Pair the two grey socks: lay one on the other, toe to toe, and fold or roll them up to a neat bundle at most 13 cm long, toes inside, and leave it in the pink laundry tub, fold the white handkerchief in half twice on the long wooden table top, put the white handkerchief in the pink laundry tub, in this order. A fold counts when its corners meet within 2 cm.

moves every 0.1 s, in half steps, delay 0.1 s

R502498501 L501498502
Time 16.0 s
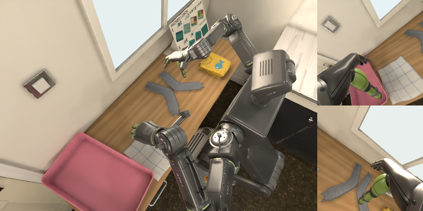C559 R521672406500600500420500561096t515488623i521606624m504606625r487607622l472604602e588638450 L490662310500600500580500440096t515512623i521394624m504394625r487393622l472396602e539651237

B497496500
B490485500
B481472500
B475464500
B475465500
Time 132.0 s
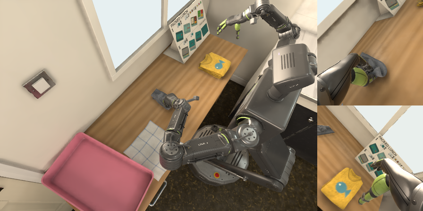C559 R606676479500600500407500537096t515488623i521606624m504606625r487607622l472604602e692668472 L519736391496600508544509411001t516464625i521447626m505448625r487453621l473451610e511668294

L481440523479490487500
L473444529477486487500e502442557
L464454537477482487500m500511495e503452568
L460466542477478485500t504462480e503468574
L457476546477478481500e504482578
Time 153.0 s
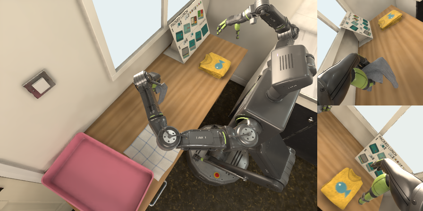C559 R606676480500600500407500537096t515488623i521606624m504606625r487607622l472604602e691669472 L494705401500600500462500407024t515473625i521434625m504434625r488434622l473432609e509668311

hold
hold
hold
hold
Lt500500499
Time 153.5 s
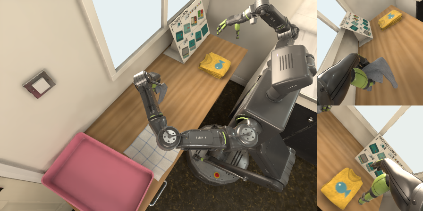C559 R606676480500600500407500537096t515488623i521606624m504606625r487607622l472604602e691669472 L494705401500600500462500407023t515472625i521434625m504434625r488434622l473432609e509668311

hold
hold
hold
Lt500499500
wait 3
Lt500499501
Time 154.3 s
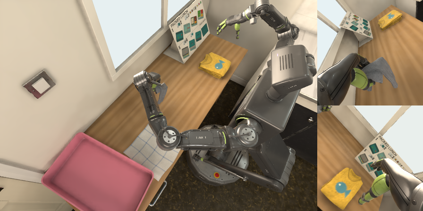C559 R606676480500600500407500537096t515488623i521606624m504606625r487607622l472604602e691669472 L494705401500600500462500407023t515472624i521434625m504434625r488434622l473432609e509668311

hold
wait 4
Lt500500499 B499501500
B499502500
B498504500
B498506500
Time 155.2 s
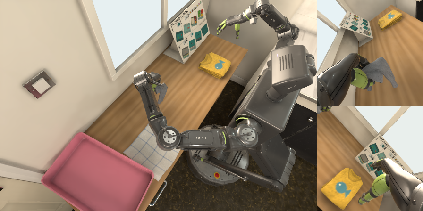C559 R606676479500600500407500537096t515488623i521606624m504606625r487607622l472604602e691669471 L494705400500600500462500407023t515472624i521434625m504434625r488434622l473432609e509668310

B497507500
B497507500
B497508500
Lt501500500 B496509500
B496509500
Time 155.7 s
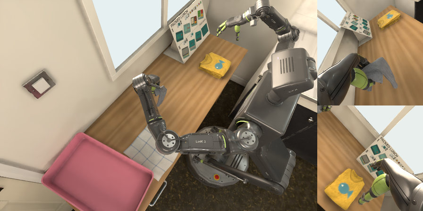C559 R605676475500600500407500537096t515488623i521606624m504606625r487607622l472604602e690669468 L493705396500600500462500407023t515472624i521434625m504434625r488434622l473432609e508668307

B496509500
B496509500
B496509500
B497509500
Lt499500500 B497508500
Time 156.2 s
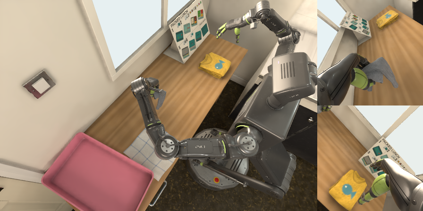C559 R604676470500600500407500537096t515488623i521606624m504606625r487607622l472604602e689669462 L492705391500600500462500407023t516472624i521434625m504434625r488434622l473432609e507668301

B497506500
B498505500
B498504500
hold
Lt500499501 B500501500
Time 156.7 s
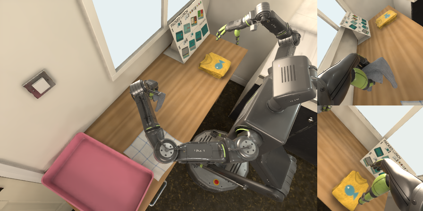C559 R603676466500600500407500537096t515488623i521606624m504606625r487607622l472604602e688669459 L491705387500600500462500407023t515473624i521434625m504434625r488434622l473432609e506668298

hold
B499502500
Lt500499500 B498504500
B498505500
Lt500500499 B498506500
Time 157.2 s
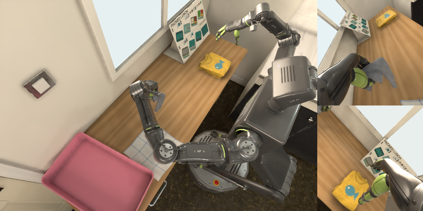C559 R603676466500600500407500537096t515488623i521606624m504606625r487607622l472604602e688669458 L490705387500600500462500407023t515472625i521434625m504434625r488434622l473432609e506668297

B497507500
L501498498 B496508500
B496508500
B496509500
B496509500
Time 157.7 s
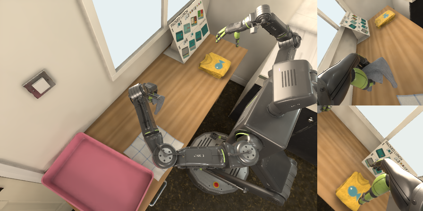C559 R602676461500600500407500537096t515488623i521606624m504606625r487607622l472604602e687669453 L490705382500600500462500407023t515472624i521434625m504434625r488434622l473432609e505668292

Lt501499500 B496509500
B496509500
B497509500
B497508500
B497507500
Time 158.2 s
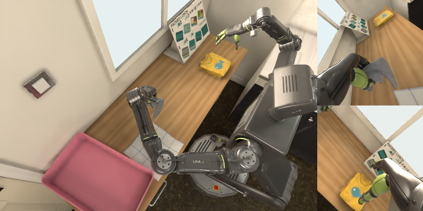C559 R600676456500600500407500537096t515488623i521606624m504606625r487607622l472604602e686669448 L488705377500600500462500407023t515472624i521434625m504434625r488434622l473432609e503668287

B497506500
B498505500
B498504500
Lt499500500 B499503500
hold
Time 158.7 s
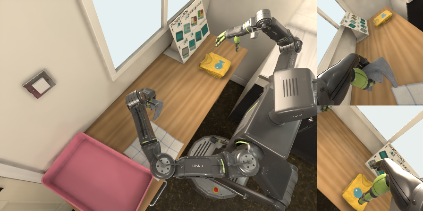C559 R600676452500600500407500537096t515488623i521606624m504606625r487607622l472604602e685669445 L487705374500600500462500407023t515472624i521434625m504434625r488434622l473432609e503668284

hold
B499502500
B498504500
B498505500
B498506500
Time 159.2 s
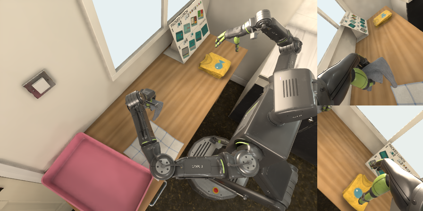C559 R599676452500600500407500537096t515488623i521606624m504606625r487607622l472604602e684669444 L487705373500600500462500407023t515472624i521434625m504434625r488434622l473432609e502668283

B497507500
Lt501500500 B496508500
B496509500
B496509500
B496509500
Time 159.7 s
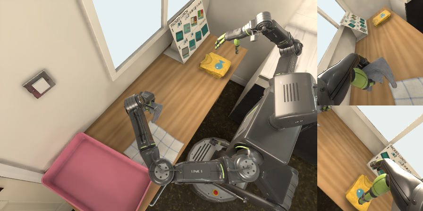C559 R598676447500600500407500537096t515488623i521606624m504606625r487607622l472604602e683669439 L486705368500600500462500407023t515472624i521434625m504434625r488434622l473432609e501668278

B496509500
B496509500
B497509500
B497508500
B497507500
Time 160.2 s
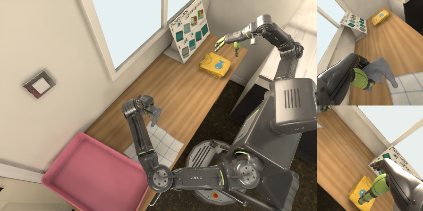C559 R597676442500600500407500537096t515488623i521606624m504606625r487607622l472604602e682669434 L485705363500600500462500407023t515472624i521434625m504434625r488434622l473432609e500668273

B497505500
Lt500499500 B498504499
B499503500
hold
Lt499500500
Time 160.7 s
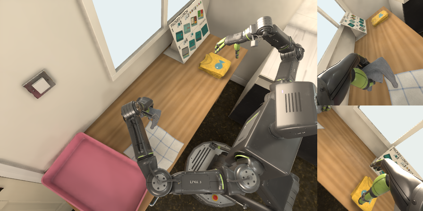C559 R596676439500600500407500537096t515488623i521606624m504606625r487607622l472604602e681669431 L484705360500600500462500407023t515472624i521434625m504434625r488434622l473432609e499668270

B499501500
B499503499
B498505499
B498506500
B497506501
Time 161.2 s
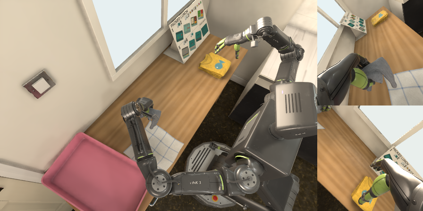C559 R596676438500600500407500537096t515488623i521606624m504606625r487607622l472604602e681669430 L484705359500600500462500407023t515472624i521434625m504434625r488434622l473432609e499668269

B497507500
B496509500
Lt501500500 B496509500
B496509500
B496509500
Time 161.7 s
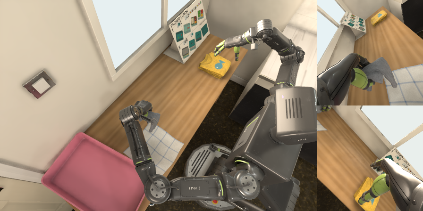C559 R595676433500600500407500537096t515488623i521606624m504606625r487607622l472604602e680669425 L483705354500600500462500407023t515472624i521434625m504434625r488434622l473432609e498668265

B496509500
Lt500499499 B496509500
B497509500
B497508500
B497506500
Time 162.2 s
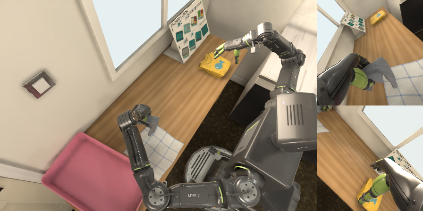C559 R594676428500600500407500537096t515488623i521606624m504606625r487607622l472604602e679669420 L481705349500600500462500407023t515472624i521434625m504434625r488434622l473432609e496668259

B498505500
B498504500
Lt500500501 B499503500
hold
B500501500
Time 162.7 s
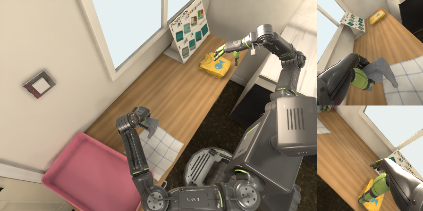C559 R593676425500600500407500537096t515488623i521606624m504606625r487607622l472604602e678669417 L481705346500600500462500407023t515472624i521434625m504434625r488434622l473432609e496668257

B499502500
B498504500
B497506500
B497508500
B496509500
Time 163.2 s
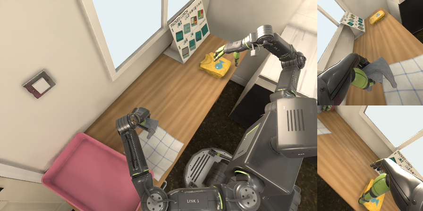C559 R593676424500600500407500537096t515488623i521606624m504606625r487607622l472604602e678669416 L480705345500600500462500407023t515472625i521434625m504434625r488434622l473432609e495668255

B496509500
B496508500
B497507500
B497507500
Lt500499499 B498505500
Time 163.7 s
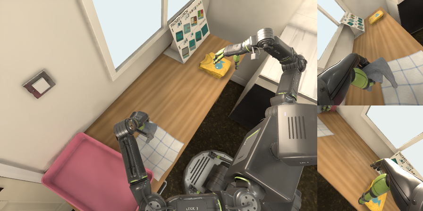C559 R591676418500600500407500537096t515488623i521606624m504606625r487607622l472604602e676669411 L479705339500600500462500407023t515472625i521434625m504434625r488434622l473432609e494668250

B499503500
hold
hold
hold
hold
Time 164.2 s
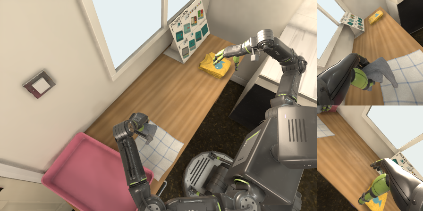C559 R591676417500600500407500537096t515488623i521606624m504606625r487607622l472604602e676669409 L478705338500600500462500407023t515472624i521434625m504434625r488434622l473432609e494668248

hold
Lt499500501
hold
hold
hold
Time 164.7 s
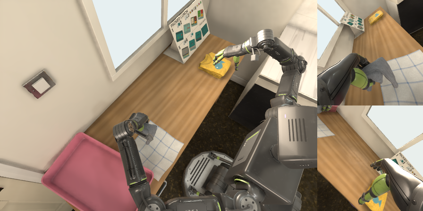C559 R591676417500600500407500537096t515488623i521606624m504606625r487607622l472604602e676669409 L479705338500600500462500407023t514472625i521434625m504434625r488434622l473432609e494668248

hold
Lt501500500
hold
Lt501500499
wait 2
L487488486500492500500
L472476473500482500500t500499500
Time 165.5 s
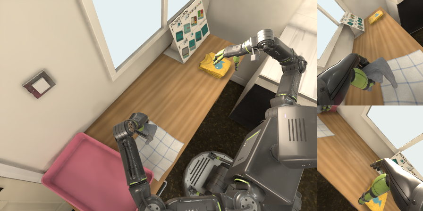C559 R591676417500600500407500537096t515488623i521606624m504606625r487607622l472604602e676669409 L478704338500600500463500407023t515473624i521434625m504434625r488434622l473432609e494668248

L458462460500472500500
L446454451500466500500
L435448443500460500500
L427450437498454499500e509476463
L420462433500454500500e512478460
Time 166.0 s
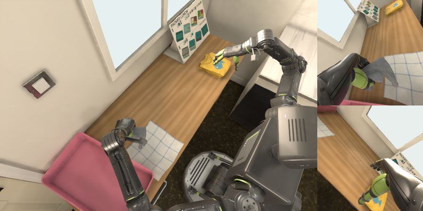C559 R591676417500600500407500537096t515488623i521606624m504606625r487607622l472604602e676669409 L464693325500600500493500400023t515472624i521434625m504434625r488434622l473432609e495664240

L415476429499456502500
L412488430499456502500
L412496432499458502500
L410500432501458502500t500500501
L412502432501458502500e502496492
